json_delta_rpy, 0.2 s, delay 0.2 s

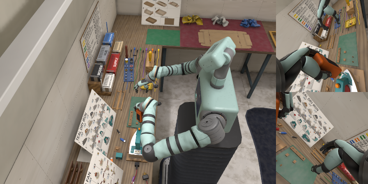R 403 -231 268, 0 0 -100, 100 2 0, 52, tips 13 7 105, 20 72 105, 5 72 106. L 394 -43 267, 0 2 -100, -76 65 1, 36, tips 14 -14 105, 21 -63 105, 5 -62 105. Base. Camera 283 880 1487, 9 -67 -74, -99 -12 -1

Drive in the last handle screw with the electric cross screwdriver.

{"left": {"grip": 0.26}}
